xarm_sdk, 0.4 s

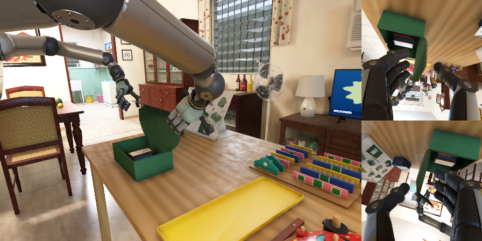R 613 -223 226, 17 79 -59, -95 -3 -31, 44, tips 0 -32 145, 23 30 147, 0 30 147, -23 30 147. L 612 231 227, 6 -67 -74, 99 15 -6, 43, tips 0 31 145, 23 -30 147, 0 -30 147, -23 -30 147. Base. Camera 213 -800 411, 54 80 -25, 82 -57 -4
right.set_servo_cartesian([612.8, -223.1, 226.4, -152.0, 47.9, -66.7])
right.set_gripper_position(297)
right.move_thumb(0.0, -31.8, 144.7)
right.move_index(23.0, 29.8, 146.8)
right.move_middle(0.0, 29.9, 146.5)
right.move_ring(-23.0, 29.8, 146.6)
left.set_servo_cartesian([611.6, 231.3, 227.0, -175.1, 41.9, 102.1])
left.set_gripper_position(293)
left.move_thumb(0.0, 31.4, 145.2)
left.move_index(23.0, -29.7, 146.7)
left.move_middle(0.0, -29.8, 146.9)
left.move_ring(-23.0, -29.9, 146.8)
base.move(0.0, 0.0, 0.0)

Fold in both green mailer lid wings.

right.set_servo_cartesian([635.6, -222.7, 228.6, -180.3, 46.2, -90.1])
right.set_gripper_position(298)
right.move_thumb(0.0, -32.1, 144.4)
right.move_index(23.0, 29.6, 146.7)
right.move_middle(0.0, 29.4, 146.4)
right.move_ring(-23.0, 29.5, 146.3)
left.set_servo_cartesian([630.7, 225.1, 233.2, -180.7, 45.6, 89.9])
left.move_thumb(0.0, 31.5, 145.1)
left.move_index(23.0, -29.6, 146.7)
left.move_middle(0.0, -29.9, 146.8)
left.move_ring(-23.0, -30.0, 146.8)
base.move(0.0, -0.1, 0.0)
